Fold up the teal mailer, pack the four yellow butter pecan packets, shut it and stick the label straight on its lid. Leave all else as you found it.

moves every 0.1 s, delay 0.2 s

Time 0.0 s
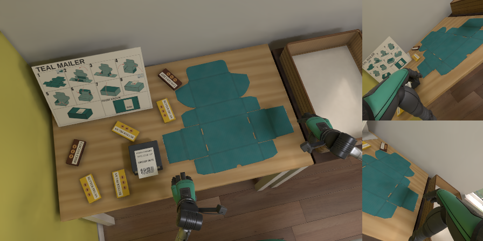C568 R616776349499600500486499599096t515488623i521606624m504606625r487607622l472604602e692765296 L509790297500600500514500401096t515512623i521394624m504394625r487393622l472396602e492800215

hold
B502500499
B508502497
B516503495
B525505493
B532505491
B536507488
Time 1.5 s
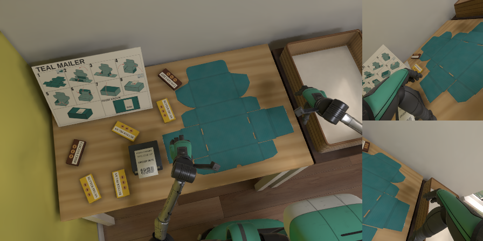C568 R617776379499600500493500600096t515488623i521606624m504606625r487607622l472604602e689765321 L506791335500600499507499400096t515512623i521394624m504394625r487393622l472396602e484800254

hold
hold
R500499499
hold
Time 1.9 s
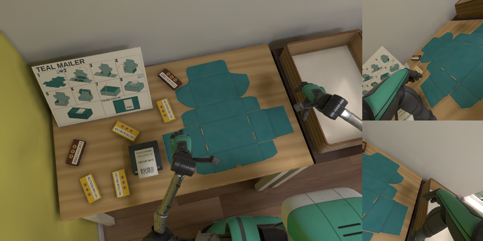C568 R617776380499600500494499600096t515488623i521606624m504606625r487607622l472604602e689765322 L507790336500600500507500400096t515512623i521394624m504394625r487393622l472396602e484800256

hold
hold
hold
hold
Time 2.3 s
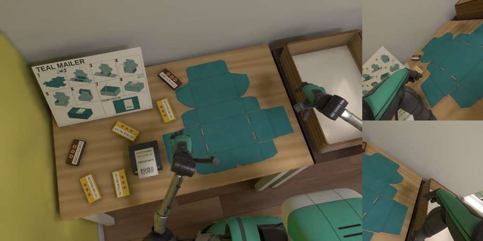C568 R617776380499600500494500600096t515488623i521606624m504606625r487607622l472604602e689765322 L507790336500600500507500400096t515512623i521394624m504394625r487393622l472396602e484800256

R499500500500500501500
R496501499499501503500
R492502497498501506500e500500500
R487503495497502509500e501499500
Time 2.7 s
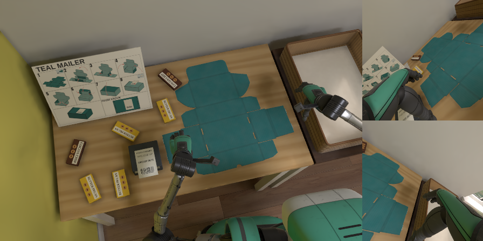C568 R617776380499600500494499600096t515488623i521606624m504606625r487607622l472604602e689765322 L507790336500600500507500400096t515512623i521394624m504394625r487393622l472396602e484800256

R482504494496503512500e502499499
R477504492494504516500e501500499
R473504490492505519500e502500499
R470504487490507522500e502501499
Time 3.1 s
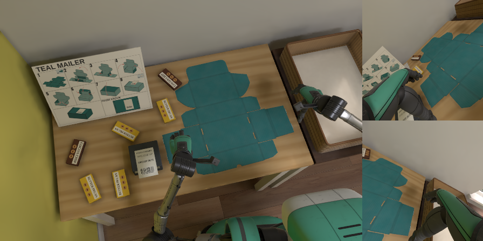C568 R610777378485599496497504600096t515488623i521606624m504606625r487607622l472604602e689765322 L507790336500600500507500400096t515512623i521394624m504394625r487393622l472396602e484800256

R467502485487509525500e504501498
R465499482483510528500e503500498
R463497479479512530500e504500498
R463494478474514531500e503501498
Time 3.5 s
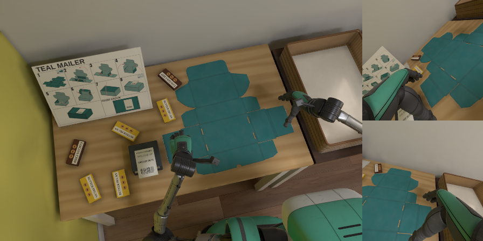C568 R597778372454588484503519598096t515488623i521606624m504606625r487607622l472604602e690765321 L507790336500600500507500400096t515512623i521394624m504394625r487393622l472396602e484800256

R464490478470516532500e503501498
R466486478465518533500e503501498
R468483480460520533500e504501498
R472479483455521532500e504500498
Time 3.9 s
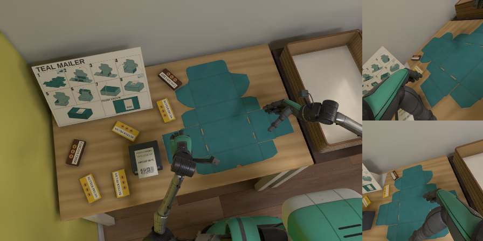C568 R581774363419551471505556583096t515488623i521606624m504606625r487607622l472604602e691766321 L507790336500600500507500400096t515512623i521394624m504394625r487393622l472396602e484800256

R477478488450522531500e504500497
R481478492446522530500e504501497
R486479498442522529500e504501497
R491482503439521527500e505501497
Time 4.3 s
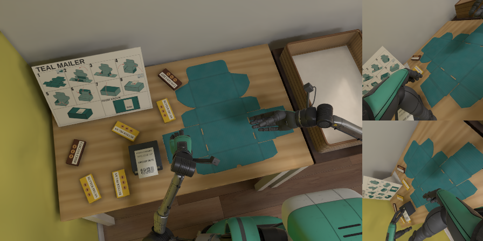C568 R569764357401495484489594533096t515488623i521606624m504606625r487607622l472604602e693765320 L507790336500600500507500400096t515512623i521394624m504394625r487393622l472396602e484799256

R496485510436520526500e504501497
R499490514434519525500e504502497
R502496517433519525500e504502497
R505501519433518524500
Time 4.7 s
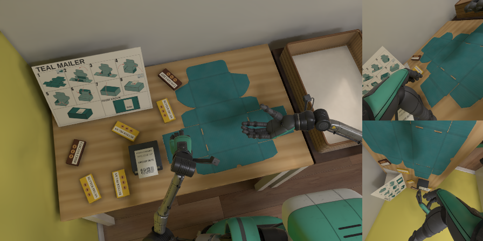C568 R566756361412465532454580461096t515488623i521606624m504606625r487607622l472604602e694765319 L507790336500600500507500400096t515512623i521394624m504394625r487393622l472396602e484799255

R508506521434517524500
R511512522436516524500
R512517521438516524500
R513520519440517524500
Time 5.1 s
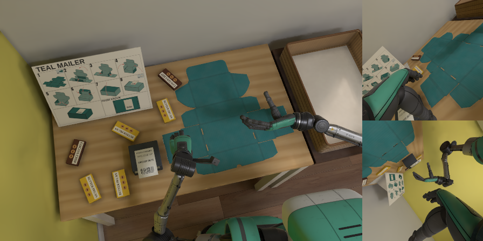C568 R569757371434492575425504434096t515488623i521606624m504606625r487607622l472604602e696766318 L507790336500600500507500400096t515512623i521394624m504394625r487393622l472396602e484800255

R514522518443517524500e504500498
R515524516447517523500e504499498
R515525515451517522500e503500498
R515525512455517521500e502499498
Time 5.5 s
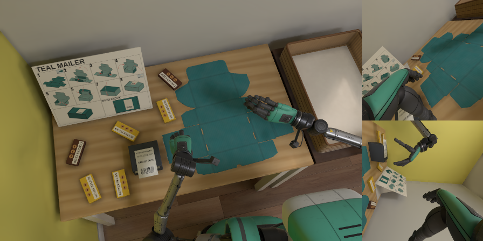C568 R575768379447537576425438477096t515488623i521606624m504606625r487607622l472604602e697766317 L507790336500600500507500400096t515512623i521394624m504394625r487393622l472396602e484800256

R515525510460517520500e502500498
R515525508465516518500e502500498
R514523506469515516500e502500498
R513521505473514513500e502500499
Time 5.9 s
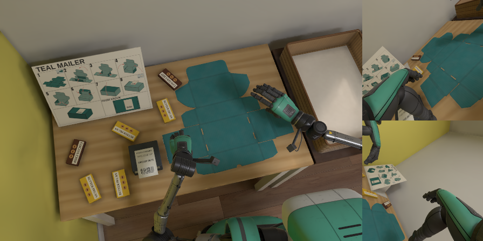C568 R581779383447563556447423537096t515488623i521606624m504606625r487607622l472604602e698767316 L507790336500600500507500400096t515512623i521394624m504394625r487393622l472396602e484800256

R511518503478513511500e501500500
R509514502482511509500e500500500
R507510502487508507500e500499499
R505507501491505504500e501499499
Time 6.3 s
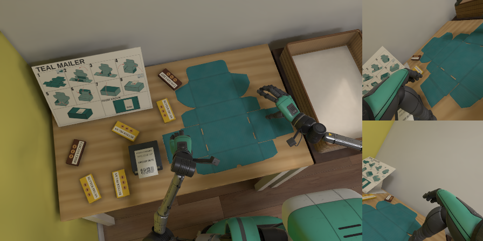C568 R586788385444571542471435570096t515488623i521606624m504606625r487607622l472604602e699767315 L507790336500600500506500400096t515512623i521394624m504394625r487393622l472396602e484800256

R503505500495503502500
hold
hold
hold
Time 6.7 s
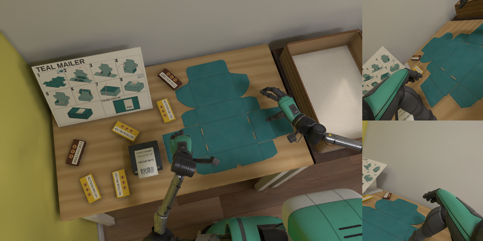C568 R588791385442573537479443579096t515488623i521606624m504606625r487607622l472604602e699767315 L507790336500600500507500400096t515512623i521394624m504394625r487393622l472396602e484800256

hold
hold
R507507498492501491500 L499521516495495499500e490484497
R514516496484503483500 L497543533491490498500e486476504
R518519495479504478500 L494556542489487498500e491481516
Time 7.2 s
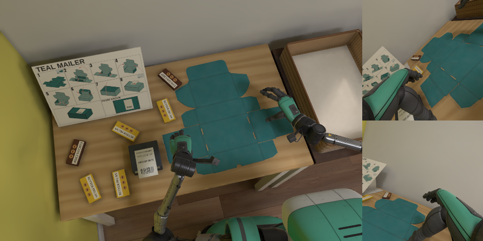C568 R588792384445576535477446581096t515488623i521606624m504606625r487607622l472604602e699765315 L507792338501600498508498400096t515512623i521394624m504394625r487393622l472396602e482798255

R517523495478504477500 L493556543490487499500e502498528
R518521496478503476500 L493551544493491499500
R518522495478503477500 L492545542497495500500
R517522495478503477500 L494534530
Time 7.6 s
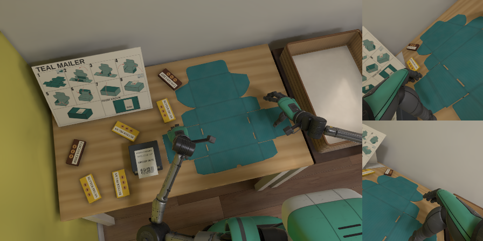C568 R596801382474596512471480593096t515488623i521606624m504606625r487607622l472604602e695751319 L504814354504599484524483404096t515512623i521394624m504394625r487393622l472396602e482794265

R515524498480503479500 L497524516
R507529510485502484500 L499517506501500500500
R500534523491502490500e468511515 L500514501
R496532523e475512511 L500510499
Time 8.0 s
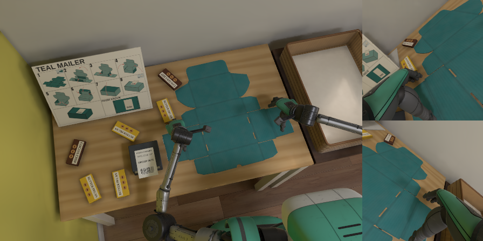C568 R603811381501599487473513595096t515488623i521606624m504606625r487607622l472604602e684748324 L502825363504599483525483405096t515512623i521394624m504395625r487393622l472396602e485798269

R496525517e485510506 L500509499
R497519508 Lm500498501
R499516503 Lm500497501
R500509501 Lm500496501
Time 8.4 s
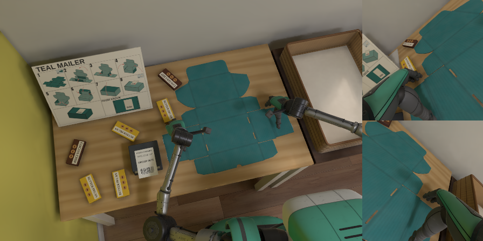C568 R602822388505598483475518595096t515488623i521606624m504606625r487607622l472604602e676753327 L502825363503599486526486404096t515512623i521394624m504396625r487393622l472396602e485798268

R500504501
Lm500496501
Lm500495501
hold
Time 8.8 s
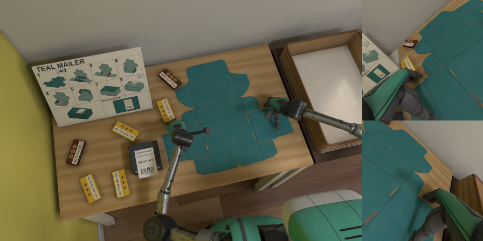C568 R602824388504599484475516595096t515488623i521606624m504605625r487607622l472604602e676754327 L502825363503599486526486404096t515512623i521394624m504395625r487393622l472396602e485798268

Rm500502500 L501508496
L503507489m500494500
L504506483
L505505481
L504504484m500507502
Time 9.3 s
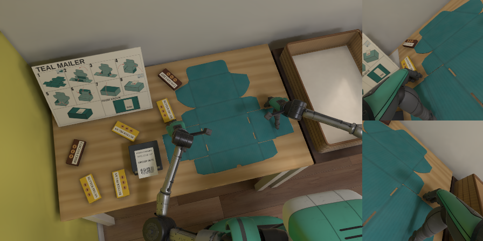C568 R602824388504599485475516595096t515488623i521606624m504605625r487607622l472604602e676754327 L503825361503599487526486404096t515512623i521394624m504387624r487393622l472396602e484798265

R500503500m500504501 Lm500510503
L501504496m500512503
Lm500513503
Rm500505500 Lm500514503
